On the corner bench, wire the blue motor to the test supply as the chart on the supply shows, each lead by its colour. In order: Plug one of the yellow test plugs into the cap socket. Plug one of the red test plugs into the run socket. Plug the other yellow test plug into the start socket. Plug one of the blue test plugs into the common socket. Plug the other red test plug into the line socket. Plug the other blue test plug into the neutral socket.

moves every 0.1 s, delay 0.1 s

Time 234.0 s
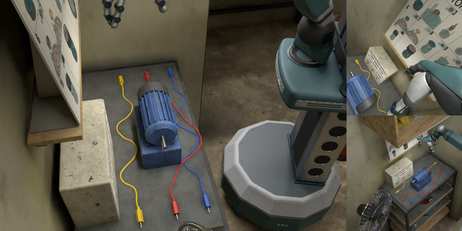C548 R482605417500600500412500453096t515488623i521606624m504606625e574597469

hold
R500507500500501498500
R499518499501502495500
R498524498501502494500
R498525498501502494500
R500518499501502495500
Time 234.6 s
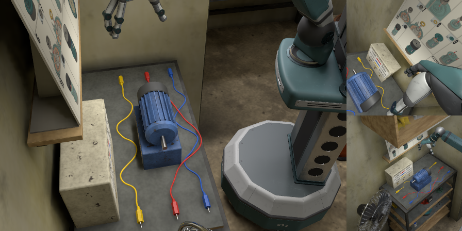C548 R481614416507600502410507456096t515488623i521606624m504606625e573597469

hold
hold
hold
hold
Rt507504501i500503499m500501500
Rt537527501i501509496m500509499
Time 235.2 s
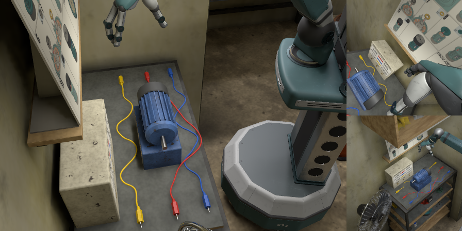C548 R482616416510600502410510457096t515488623i521606624m504606625e573598468

R500500500t558557487i503525486m500522495
Rt550582467i505530479m500539482
Rt511588453i504528478m500535479
Rt486562463i503516484m500522484
Ri501506493
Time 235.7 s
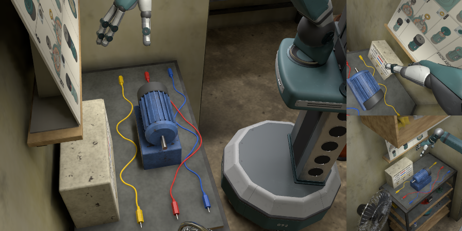C548 R482616416510600502410509457045t577583586i526638604m504647607e573598468

Rt488510495i500498501m501501499
Ri499481511m501488509
Rt501498502i498460510m501463516
Rt504496503i497450500m500444509
Rt504495503i498463491m500449498
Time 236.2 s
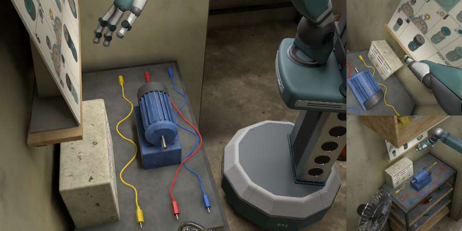C548 R482616416510600502410509457012t560601576i525618614m505636614e573598468

Rt503497501m500470492
Ri500494496
Rt501499501
Rm500499499
R499506500500501499500
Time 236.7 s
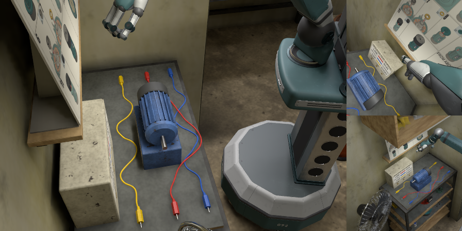C548 R482616416510600502410509457000t564596579i523581605m505585612e573598468

R498516499501502496500
R497530498502503493500
R496542497503505490500
R496549496503506488500
R495553496504507487500
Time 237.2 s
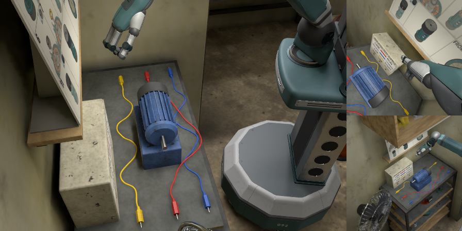C548 R481630415521598504410521462000t564596580i523581605m505584611e570600467

R495555496504507487500
R495555496504507487500
R495554496505507487500
R496554496505507488500
R497553497505506488500
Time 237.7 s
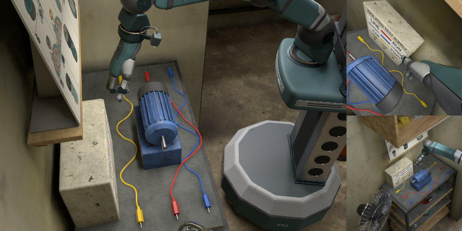C548 R479658413544589507414545476000t564596580i523581605m505584611e559613461

R500549497505506489500
R501541498504505491500
R503530499503503493500
R504516500502501496500
R502507500
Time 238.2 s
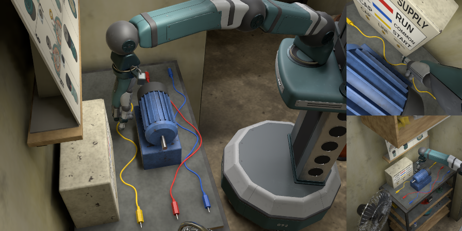C548 R480679412559580509421560487000t564596580i523581605m505584611e550629456

hold
hold
R501499500
R505499501
R510499503
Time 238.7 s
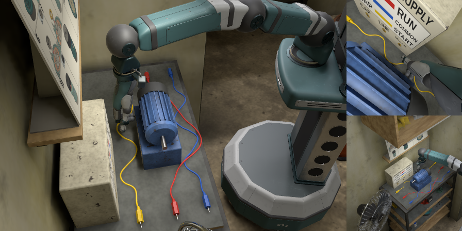C548 R481679412559580509421560487000t564596580i523581605m505585611e551628456

R514497506500502500500
R517497508500504499500m500497501
R521499511501508499500i500495501m499493501
R525501514501512498500i499491500m499488501
R528502515501514497500i498488500m498485501
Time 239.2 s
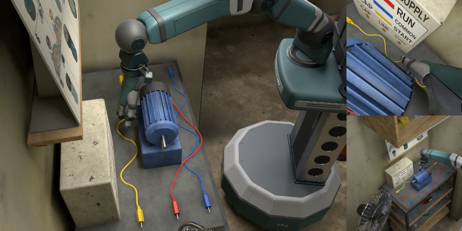C548 R485678413558582504419558492000t564596580i525590605m507595611e556617459

R530503515501514497500i497485499m498482500
R531503513502514497500i497484498m497480500
R531502511502514496500i497482498m497479499
R531501509502514496500i497482497m497479498
R528500507501513497500i498483497m498480497
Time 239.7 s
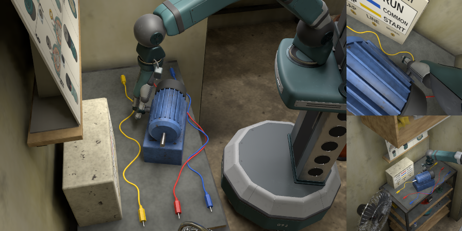C548 R496679418558581489420559512000t564596580i523583606m505587612e567603465

R516499504501509498500
R504499500501505498500i500487497m500485496
R499498498
R501497498500501500500i500493497m501491496
Ri501497498m501494497
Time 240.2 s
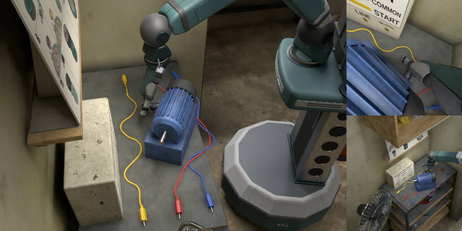C548 R498679419558580485423560520000t564596580i522573604m503577611e568603465

Ri501498498m501496498
R501498499i501500499m501497498
R493499501500501500500i501501500m501498499
R485499503i501503500m501500499
R486495501500496501500i500506502m501505501
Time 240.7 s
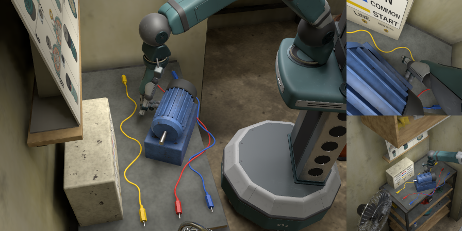C548 R495678419558580484423560521000t564596580i523574603m505576609e566604465

R495489497499489501500i500506502m500508502
R501482493499484502500
R501480492499482503500m500504501
R501480491499481503500
R502480491499480503500
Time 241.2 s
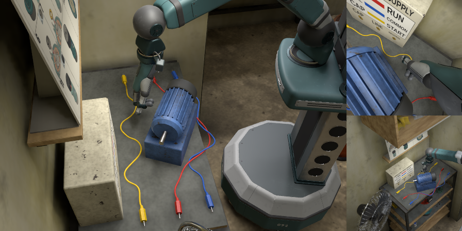C548 R494670416557582499418557498000t564596580i523580605m505584611e566605464

R502481491500480502500
R502481491500481502500
R503482491500481503500
R504482491500481503500
R505483491500481503500
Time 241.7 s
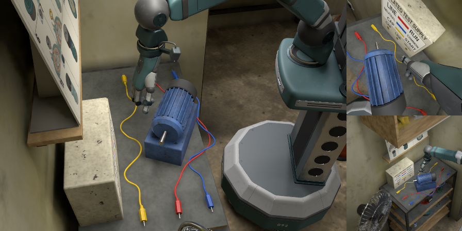C548 R495661412550585518421553469000t564596580i523580605m505584611e566606461

R505484490500480503500
R506485490500480503500
R507486490501481503500
R508488490501481502500
R509489490501481503500
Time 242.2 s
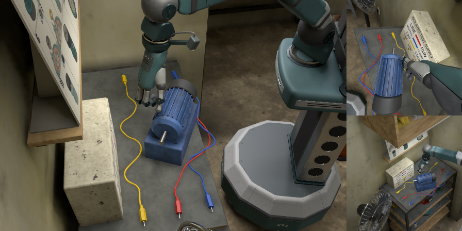C548 R497654408538587532432550446000t564596580i523580605m505584611e568606459

R509491490501481503500
R510491490501481503500
R510492489501481503500
R510494490501481503500
R510496490501480503500
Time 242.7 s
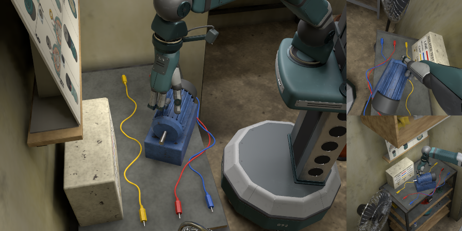C548 R502649403518588545455547424000t564596580i523580605m505584611e572604457

R510498490501481503500
R510500490502481502500
R511502491502481502500
R510505491502481502500
R510506491502480502500
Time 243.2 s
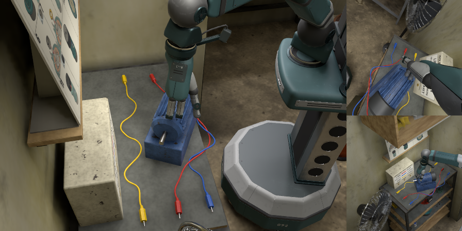C548 R505649398499587550479548415000t564596580i523580605m505584611e575603455

R508509490502480502500
R507511491502481502500
R507512491502481502500
R507513492502481502500
R505514491502481502500
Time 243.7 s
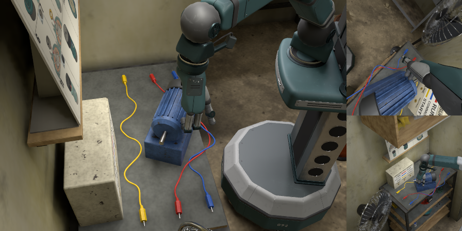C548 R509655393476584548511552415000t564596580i523580605m505584611e578601454

R504516492502481502500
R502518492502481502500
R501520493502480502500
R500521493502480502500
R499522493502481502500
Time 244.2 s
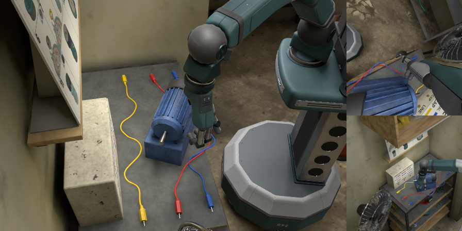C548 R509664389459581541535556425000t564596580i523580605m505584611e579602452

R499522493502481502500
R498522493502481502500
R497522494502482502500
R496521494502483502500
R497517496502486502500
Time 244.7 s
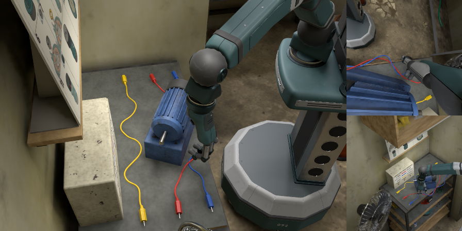C548 R507675385444578528555560442000t564596580i523580605m505584611e578604449

R498511497501490501500
R499505499
hold
R500500500
hold
R499500500
R495500502500502500500
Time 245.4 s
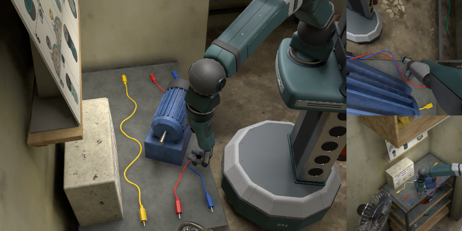C548 R506679384440577522561562450000t564596580i523580605m505584611e577606448

R490499505500504500500
R487498507500505500500
R486497508500505500500
R484497508499506500500
R480499508499508500500
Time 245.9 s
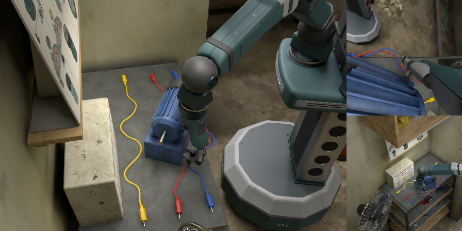C548 R502678386442577525558561446000t564596580i523580605m505588611e575607448

R476501509499510500500m498491501
R470503511498511500500m498487501
R467504514498512500500m497483501
R465505517498513500500i498495500m497480501
R463506520498514500500i498493500m496478501
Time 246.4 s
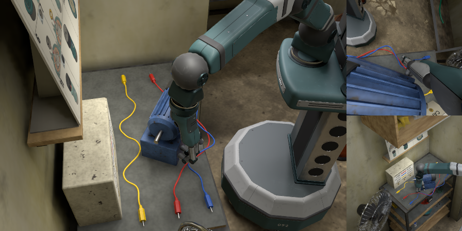C548 R497677388447578533551560438000t564596580i525585605m508598609e570612447

R462506523497515500500m496475501
R462506525497516500500i498491500m496473500
R463506527497516500500i498490500m496470499
R503501499500495500500i498490499m496468498 B500500500
R499501501500498500500i499490499m497467496
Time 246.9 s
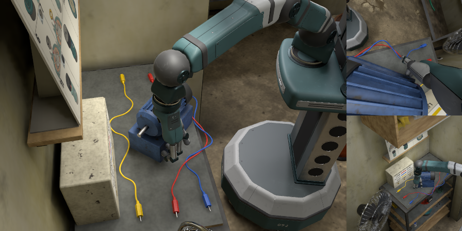C548 R489678391455579541538558428000t564596580i523581605m505594612e566616447

R495498506i500499500m500481496
R489501507i501504501m500503501
Rm500505502
R495501505i501503500m500507503
Rm501506503
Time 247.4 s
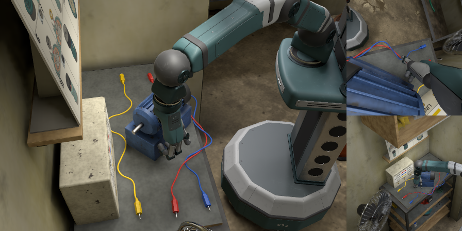C548 R490677391454579539541558430000t564596580i523579605m504577609e566616447

R498502502i500501500m501506503
Rm501505502
hold
Rm500501500
Rm500499499
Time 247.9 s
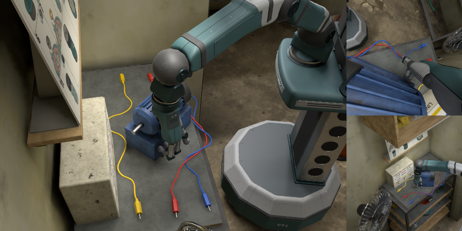C548 R490677391454580540540558429000t564596580i523580605m505585612e566616447

hold
hold
R499500501
hold
hold
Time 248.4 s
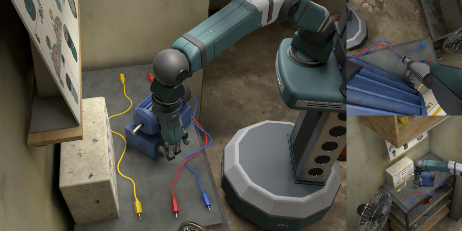C548 R490677391454580540540558429000t564596580i523580605m505584611e566616447

hold
R496503499500501500500
R493505499499502500500
R491504502499502500500
R489502507499503500500
R487502510499505500500
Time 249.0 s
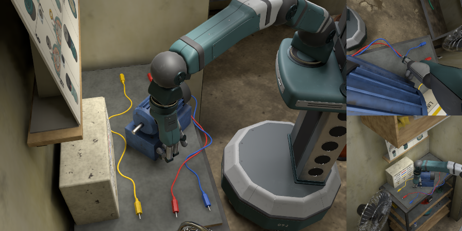C548 R489678391455580540539558429000t564596580i523580605m506585610e565617446

R484503511499507500500m498496502
R481504514499508500500m498493503
R478505516499509499500m497491504
R475506518499510499500m496488504
R474506520499510500500m496485504
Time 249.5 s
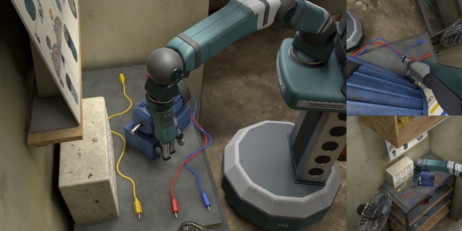C548 R487677392458580543533558425000t564596580i523583605m508593609e563619447

R474507523499511500500i499496499m495483504
R474508525499512499500i499495499m495481504
R473508527499512499500i499494499m495478503
R498502501500499500500m495476503 B500500500
Ri500493499m495474502
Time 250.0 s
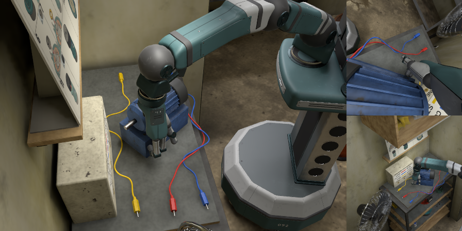C548 R483677395465581547524556421000t564596580i523583605m508595610e560622447

Ri500499500m497479498
R494499508500502500500i500502500
R493499507m499486497
R494499506m499486496
R495499505m499487496
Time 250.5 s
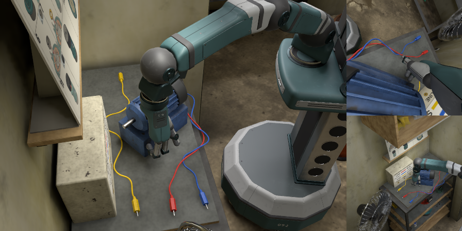C548 R485678393463581546529557423000t564596580i523580604m503582614e562622446

R496499505m500488495
R496499505m501489495
R497499504m501490495
Rm501491495
R498498502m501492496
